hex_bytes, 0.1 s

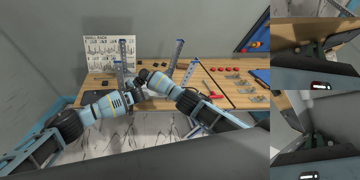R -76 553 432, -68 69 -24, 71 70 0, 12. L -79 553 397, -42 79 44, -88 -47 0, 12. Base. Head -10 49. Camera 576, 0 75 66, 100 0 0

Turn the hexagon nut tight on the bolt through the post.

800800800800800800FFF803803805973803759C10800800800800800
